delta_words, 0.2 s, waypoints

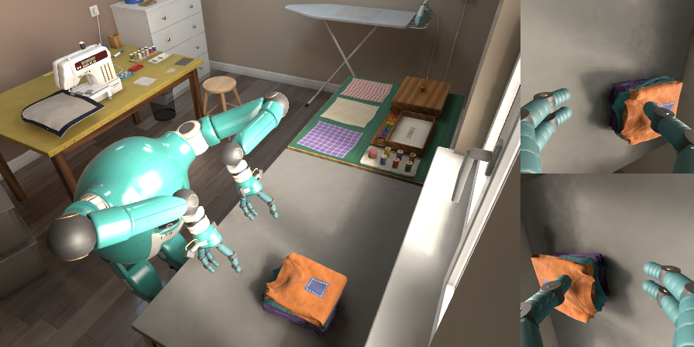R -145 881 679, 37 90 -21, -78 43 46, 82, tips 0 -50 146, 12 49 147, -12 49 147. L -33 881 885, 38 90 -23, 75 -44 -50, 82, tips 0 50 145, 12 -49 147, -12 -49 147. Base. Camera 1066, -3 62 78, 100 5 0

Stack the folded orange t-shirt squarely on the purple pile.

R left 13 up 12 near 10 tipleft 2 open 13t500494500i500506500m500506500 L right 2 up 11 away 14 tipaway 1 tipleft 2 open 12t500506500i500494500m500494500 B500500500
